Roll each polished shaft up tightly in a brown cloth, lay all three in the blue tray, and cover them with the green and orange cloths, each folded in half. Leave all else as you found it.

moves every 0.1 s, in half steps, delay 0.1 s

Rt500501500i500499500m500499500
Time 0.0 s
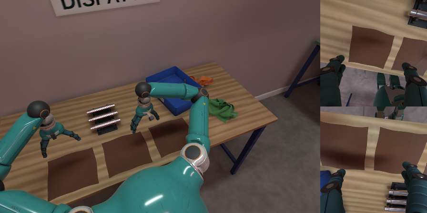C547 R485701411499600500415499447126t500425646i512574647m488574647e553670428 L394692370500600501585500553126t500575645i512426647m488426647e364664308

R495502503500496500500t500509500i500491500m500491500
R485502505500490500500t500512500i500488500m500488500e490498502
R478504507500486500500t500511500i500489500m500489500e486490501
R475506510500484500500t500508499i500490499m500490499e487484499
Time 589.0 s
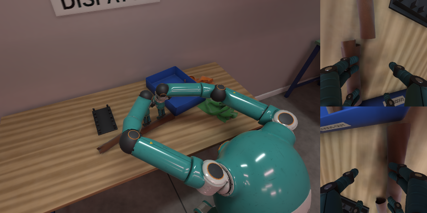C547 R498727456485597521554526420068t500457645i512541647m488542646e581676442 L478727442485597521446474580068t500544645i512458646m488458646e476661355

R518498473491500492500t500501500i500499500m500499500 L518498473490500494500t500499500i500501500m500501500
R521500470488500492500 L519500469488500492500
R518502473488500492500i500501500 L519500472488500492500i500499500
R516502479488500492500 L516500479488500492500
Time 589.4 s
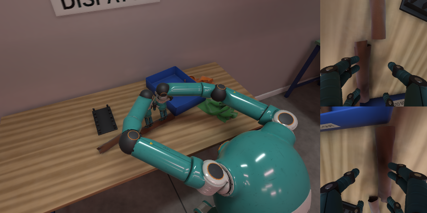C547 R502727450491599514555516418065t500458645i512540647m488540646e582676443 L482727436490599514445483582065t500542645i512460646m488460646e476660354

R510504482488500492500 L512504484489500491500
R508508488488500492500 L508510488489500491500
R504512493491500492500 L504514493490500494500
R504514495492500493500 L503514497491500495500
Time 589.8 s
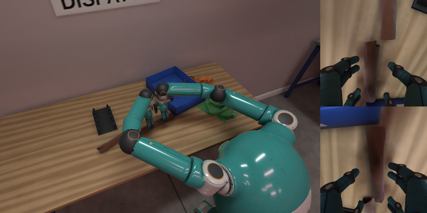C547 R504729447496600505556506418066t500458645i512541647m488540646e580678441 L484729433496600506444493582065t500542645i512460646m488460646e476661355

R503514497494500495500 L503514497493500496500
R501510498494500498500 L501510498495500496500
L500506500497500497500
R500502500 L500502500
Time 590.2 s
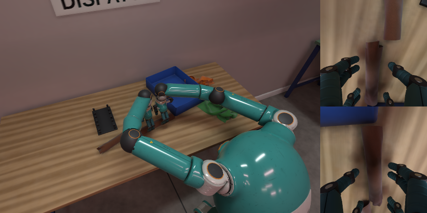C547 R504731446499600501556502417066t500458645i512541647m488540646e579679440 L484731432499600502444498583065t500542645i512460646m488460646e476663357

hold
hold
R503502503 L502504501
R505506504 L504506501
R507510504498500499500 L509510502498500499500
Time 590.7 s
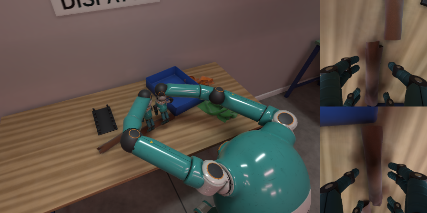C547 R505731447499600501556502417066t500458645i512541647m488540646e580679441 L484732432499600502444498583065t500542645i512460646m488460646e476663357

R509512502 L510514504
R507516504498500499500 L507518504498498499500
R506518502498498499500 L505520504
R502520501 L502522501e502502507
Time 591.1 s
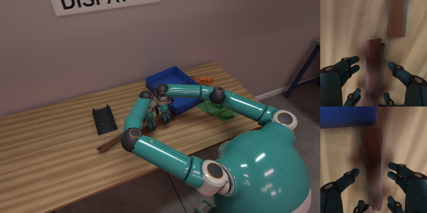C547 R506734447500600500556501417066t500458645i512541647m488540646e581681442 L486735433500600500443500582065t500542645i512460646m488460646e477665359

R500520500 L500522500
R500520500 L500518500
R500516500 L500516500
R500514500 L500514500
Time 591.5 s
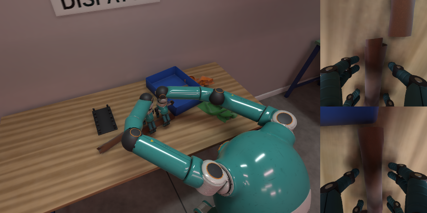C547 R507738447500600500557500418066t500458645i512541647m488540646e581684443 L486739433500600500443500582065t500542645i512460646m488460646e477666360

R500510500 L500510500
L500506500
hold
hold
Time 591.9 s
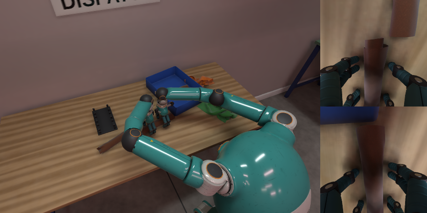C547 R507740447500600500557500418066t500458645i512541647m488540646e581685442 L486741433500600501443499582065t500542645i512460646m488460646e477666360

hold
Rt500508500i500492500m500492500 Lt500492500i500508500m500508500
Rt500512500i500488500m500488500 Lt500488500i500512500m500512500
Rt500512500i500488500m500488500 Lt500488500i500512500m500512500
Rt500512500i500488500m500488500 Lt500488500i500512500m500512500
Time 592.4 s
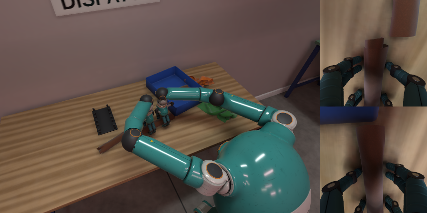C547 R507740447500600500557500418047t500468646i512532647m488531646e581685442 L486741433500600501443499582046t500532646i512469647m488469647e477666360

Rt500512500i500488500m500488500 Lt500488500i500512500m500512500
Rt500512500i500488500m500488500 Lt500488500i500512500m500512500
Rt500512500i500488500m500488500 Lt500488500i500512500m500512500
Rt500513496i500491497m500491497 Lt500487496i500509497m500510497
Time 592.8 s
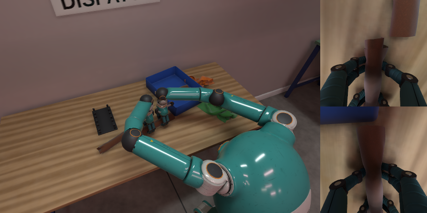C547 R507740447500600500557500418028t500477647i512521648m488522648e581685442 L486741433500600501443499582028t500523647i512478648m488478648e477666360

Rt500526488i500480492m500480492 Lt500473488i500520492m500521492
R500502500t500537480i500472487m500471487 Lt500463480i500529487m500529487
Rt500536481i500472488m500471488
Lt500465482
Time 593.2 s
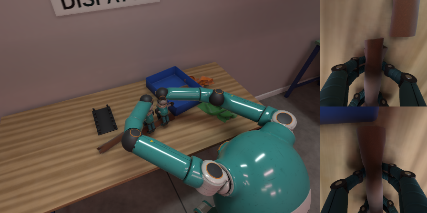C547 R507740447500600500557500418024t500480645i512521647m488522647e581685443 L486741433500600500443500582023t500519645i512479647m488479647e477666360

Rt500533483
hold
hold
L500500500500500500500
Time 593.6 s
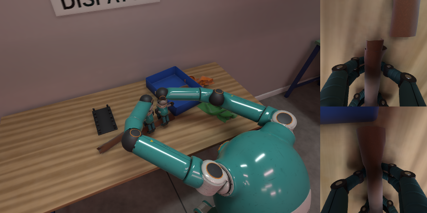C547 R507740447500600500557500418024t500480645i512521647m488522647e581685443 L486741433500600500443500582023t500519645i512479647m488479647e477666360

hold
Lt500469484
hold
hold
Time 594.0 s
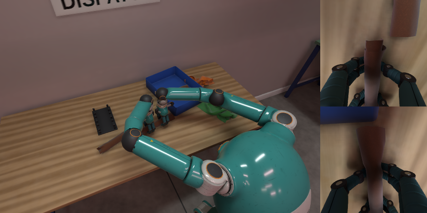C547 R507740447500600500557500418024t500480645i512521647m488522647e581685443 L486741433500600500443500582022t500518645i512480647m488479647e477666360

hold
hold
Li500526489m500527489
hold
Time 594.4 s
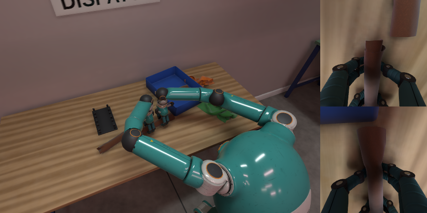C547 R507740447500600500557500418022t500482645i512520647m488521647e581685443 L486741433500600500443500582020t500517644i512481647m488480647e477666360

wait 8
R500496500 L500496500
R500492497e500488500 L501490498
R501484496 L501484498
R504478495 L503478497502500501500
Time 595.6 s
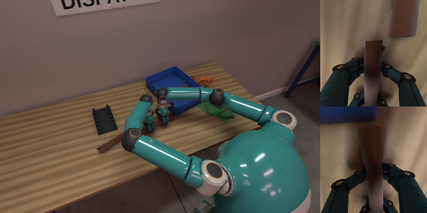C547 R507739447500600500557500418021t500482645i512519647m488521647e582683443 L486740433500600500443500582019t500517644i512481647m488480647e477666359

R504476495502502501500 L505476497
R504474495 L504474495
R502472494 L504474495502498501500
R502476494 L504476495
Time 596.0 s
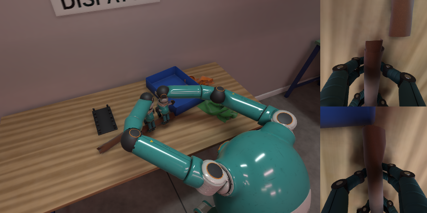C547 R507735446499600501557501418021t500482645i512519647m488521647e582681444 L487736432499600501444499583019t500517644i512481647m488480647e477664358

R503482497502500501500 L504480495
R503486497 L504486498
hold
hold
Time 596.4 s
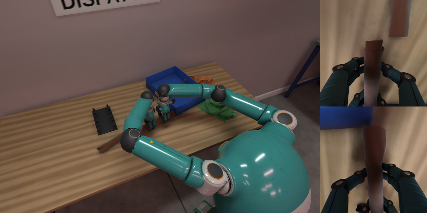C547 R508732446499600502557502418021t500482645i512519647m488521647e583680445 L487733431499600501443498582019t500517644i512481647m488480647e477662357

L500496500
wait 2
R501494498 L501494498502500501500
R503490497 L503490497
R502482494503500500500 L504482495
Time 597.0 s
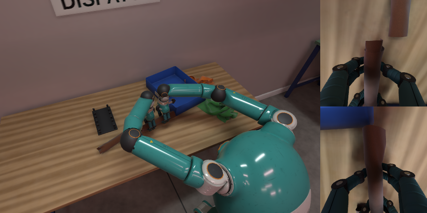C547 R508731446499600501557502418021t500482645i512519647m488521647e583679445 L487732431499600502444498583019t500517644i512481647m488480647e476662356

R504478493 L505478494502500501500
R505474491502502501500 L507474492503500503500
R507472492503502503500 L507470492503498503500
R507468492503500503500t500530484 L507466492503498503500
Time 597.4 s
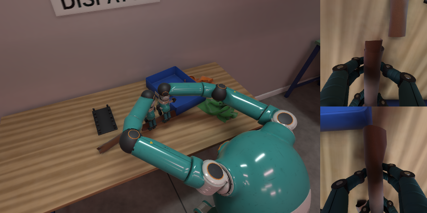C547 R509728444498600503557503418021t500482645i512520647m488521647e584678446 L488729430498600503444496583019t500517644i512481647m488480647e476660355

R505464491503500503500 L507466492503500503500
R505464491503500503500 L507464492503500503500
R505464491504500501500 L507464492
R505464491 L507462492503498503500
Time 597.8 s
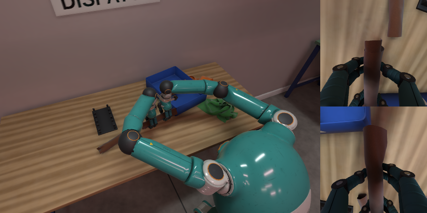C547 R510720443496600506557507418021t500482644i512520647m488521647e586673447 L489721428496600506444493582018t500516644i512481647m488480647e476656351

R504464493503502503500 L507464492503500503500
R505466494 L505466494503500503500
R505468494503500503500 L505468494
R504472495e506478500 L504472495502500501500
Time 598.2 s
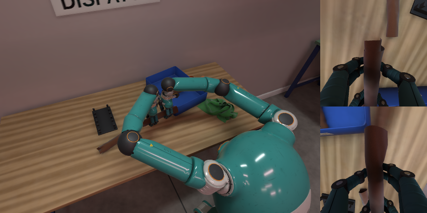C547 R511713441494600508556510418021t500483644i512520647m488522647e587670448 L490714427494599508444490582017t500516644i512482647m488480647e476654349

R503476497 L504476495503500503500
R503480497 L503480497
R503488497502500501500 L503486497
hold
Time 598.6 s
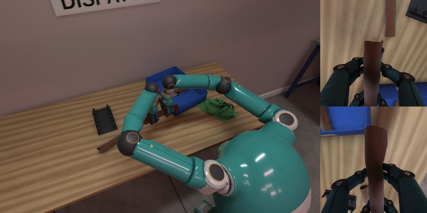C547 R511709441493599509557511418021t500483644i512520647m488522647e587667448 L491710426493599510444488582015t500514643i512483646m488481647e477652348

R500496500 Lt500477487
L500496500t500486494i500513495m500516494
Rt500527486 Lt500489495i500511496m500513495
Lt500490496i500510497m500512496
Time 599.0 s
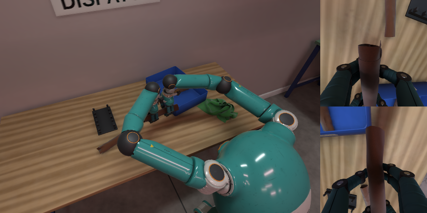C547 R511708441493599510557512418016t500486643i512518646m488519647e587667448 L491710426493599509444488582000t500504640i512492643m488490644e477652348

Lt500491497i500509497m500511496
Lt500494498i500507498m500509497
Lt500499500i500503499m500505499
Lt500503502i500499501m500502501
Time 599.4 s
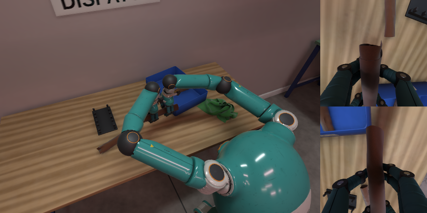C547 R511708441493599510557512418016t500486643i512518646m488519647e587667448 L491710426493599510444488582000t500505641i512492644m488490645e477652348

Lt500504502m500501500
Ri500476490m500475489 Lt500503502i500498501m500501500
Rt500516492i500486494m500483493
Rt500509496i500491497m500488496 Lt500500501m500500501
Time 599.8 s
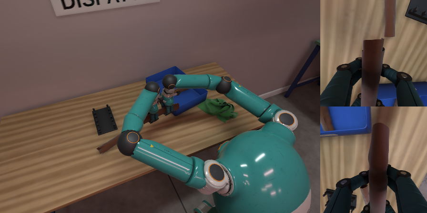C547 R511708441493599510557512418000t500496639i512508642m488510644e587667448 L491710426493599510444488582005t500511644i512489646m488489646e477652348

Rt500508497i500492498m500490497 Li500501500
Rt500503499i500496499m500493498 Lt500499500i500501500
Rt500500501i500499500m500496499 L501496498
Rt500500501i500499500m500496499 Li500503499m500502499
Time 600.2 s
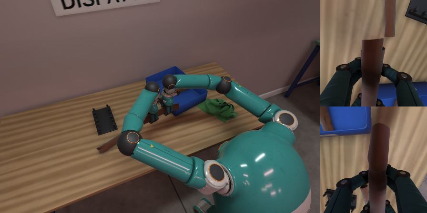C547 R511709441493599510557512418000t500495641i512508644m488511645e587667448 L491710427493599510444488582009t500513646i512486647m488487647e477652348

Rt500500501i500500501m500497499 B500498500
Rt500499501 B500493500
Rt500499501i500501501m500498500 B501486500
Rt500498501i500501501 Lt500498499 B501479499
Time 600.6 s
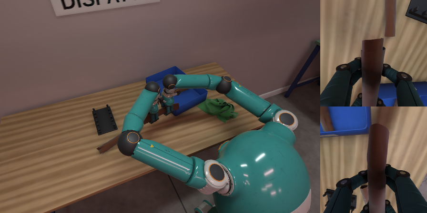C547 R512708441493599510557512418001t500492643i512509645m488512646e589667449 L492710427493599510444488582009t500513646i512486647m488487647e479652349

Ri500502501m500498500 B501473499
Rt500499501m500498500 B501469499
B501468499
Rt500500501m500498499 B501469499
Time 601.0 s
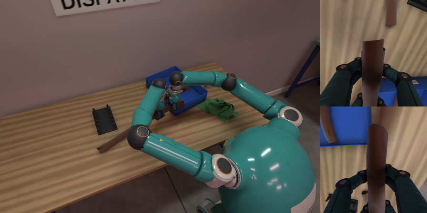C547 R522708449493599510556512418007t500489645i512511646m488514647e600667457 L502710435493599510444488582010t500514646i512486647m488487647e489652357

Rm500497499 B501472499
B501477499
B501483499
Li500503499 B500491499
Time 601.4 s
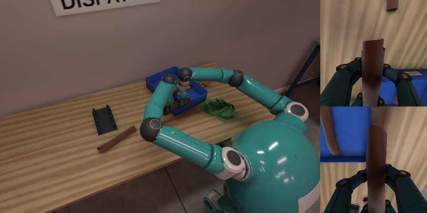C547 R532708457493599510556512418008t500487646i512511646m488514647e609667463 L512710442493599509444488582010t500514646i512486647m488487647e498652364

hold
L498498496501500498500
hold
hold
